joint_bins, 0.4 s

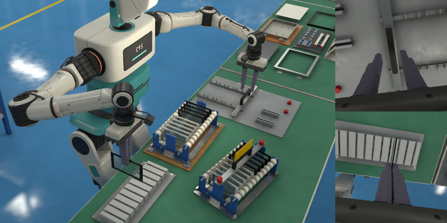R joints 126 81 -109 114 -79 102 -147, 364 -405 213, 0 -1 -100, 0 -100 1, 1. L joints 80 64 -81 87 86 -90 -67, 487 414 90, 0 0 -100, -100 0 0, 37. Torso joints 352. Base. Camera 937 -1163 1116, -39 70 -60, 86 51 3

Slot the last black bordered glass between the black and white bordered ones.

117 87 141 151 148 110 189 0 128 128 128 128 128 128 128 74 128 128 128 128
